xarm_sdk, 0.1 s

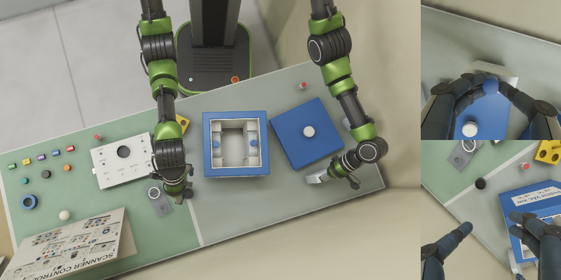R 787 -96 292, 2 17 -99, -99 15 0, 52, tips 0 -35 145, 12 34 146, -12 34 146. L 747 429 163, 15 8 -99, 46 -89 0, 13, tips 0 18 144, 12 -13 146, -12 -13 146. Base. Camera 800 -23 1350, -15 1 -99, -1 100 1
right.set_servo_cartesian([787.0, -96.0, 292.1, 179.8, 9.9, -98.7])
right.set_gripper_position(351)
right.move_thumb(0.0, -35.4, 145.1)
right.move_index(11.5, 33.7, 146.4)
right.move_middle(-11.5, 33.9, 146.3)
left.set_servo_cartesian([747.3, 429.3, 163.2, -179.9, -9.9, 27.4])
left.set_gripper_position(91)
left.move_thumb(0.0, 17.6, 144.2)
left.move_index(11.5, -13.3, 146.0)
left.move_middle(-11.5, -12.7, 145.6)
base.move(0.0, 0.0, 0.0)

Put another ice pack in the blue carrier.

right.set_servo_cartesian([786.8, -96.6, 292.2, 179.8, 9.9, -98.7])
right.set_gripper_position(354)
right.move_thumb(0.0, -35.4, 145.2)
right.move_index(11.5, 34.9, 146.2)
right.move_middle(-11.5, 34.7, 146.3)
left.set_servo_cartesian([747.5, 429.1, 165.1, -180.0, -10.0, 27.4])
left.set_gripper_position(0)
left.move_thumb(0.0, -2.9, 135.0)
left.move_index(11.5, 3.7, 138.8)
left.move_middle(-11.5, 3.0, 138.7)
base.move(0.0, 0.1, 0.0)
